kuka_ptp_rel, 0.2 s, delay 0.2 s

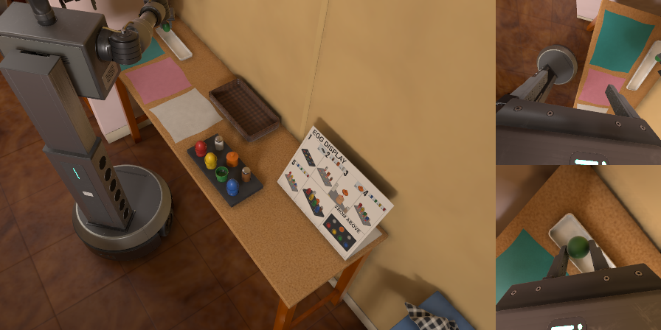R joints 77 1 -99 29 -55 -3 102, 743 -125 65, 33 10 -94, 29 -96 0, 38. L joints 136 13 -118 126 -51 28 -114, 401 106 350, 0 0 -100, 72 -70 0, 110. Torso joints 816. Camera -1042 -934 1486, 57 11 -82, 21 -98 1

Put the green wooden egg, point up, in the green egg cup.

R: PTP_REL {A1 -0.01, A2 8.16, A3 2.74, A4 14.99, A5 -3.13, A6 -4.83, A7 5.27}
R: GRIP(36.6)
L: PTP_REL {A1 -0.03, A2 -0.20, A3 0.04, A4 -0.19, A5 -0.01, A6 0.09, A7 0.03}
